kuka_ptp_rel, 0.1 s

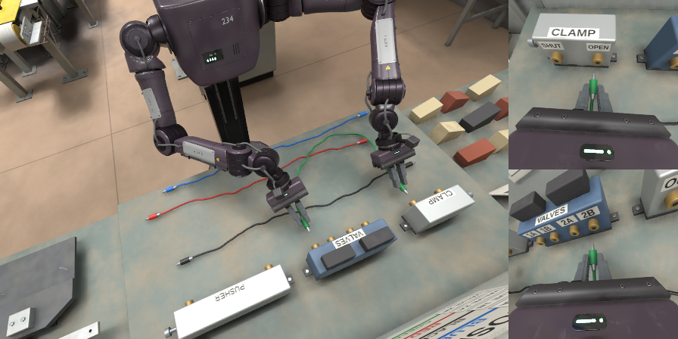R joints 36 9 -42 82 -20 -59 -106, 660 29 63, 68 23 -70, -1 -95 -31, 15. L joints 97 56 -123 87 -27 -20 -65, 672 357 59, 68 6 -73, 0 -100 -9, 14. Torso joints 741. Base. Camera 893 -139 783, -53 12 -84, 37 92 -10

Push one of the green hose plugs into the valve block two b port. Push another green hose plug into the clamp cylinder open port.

R: PTP_REL {A1 0.65, A2 -0.38, A3 -0.04, A4 -1.36, A5 0.07, A6 0.64, A7 -0.18}
R: GRIP(0.0)
L: PTP_REL {A1 -0.19, A2 -0.41, A3 0.11, A4 -0.69, A5 0.05, A6 0.32, A7 -0.01}
L: GRIP(0.0)
